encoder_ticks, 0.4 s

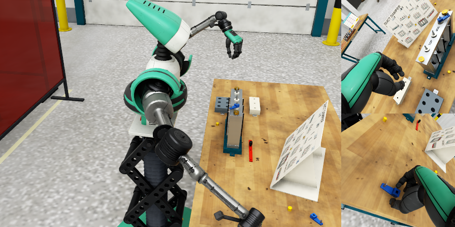R joints 75 71 -106 54 143 -76 -118, 384 -511 15, -3 1 -100, 11 99 1, 17, tips 15 25 125, 15 70 125, 7 44 74, -10 40 66, -22 39 60. L joints 130 109 -94 115 110 -91 -23, 314 429 356, -1 0 -100, -82 57 0, 8, tips 15 -36 124, 24 -58 125, 6 -58 126, -10 -40 66, -22 -39 59. Torso joints 346. Base. Camera 269 -1426 1012, -13 86 -49, 99 16 0
2896,2861,837,2661,3679,1183,700,17,15,25,125,15,70,125,7,44,74,-10,40,66,-22,39,60,3526,3292,984,3358,3294,1012,1792,8,15,-36,124,24,-58,125,6,-58,126,-10,-40,66,-22,-39,59,346,0,0,2048

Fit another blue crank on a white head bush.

2895,2860,837,2660,3681,1183,698,9,15,31,125,15,66,125,7,44,74,-10,40,66,-21,39,60,3526,3292,984,3358,3294,1012,1792,8,15,-36,124,24,-58,126,6,-59,125,-10,-40,66,-21,-39,60,346,0,0,2048
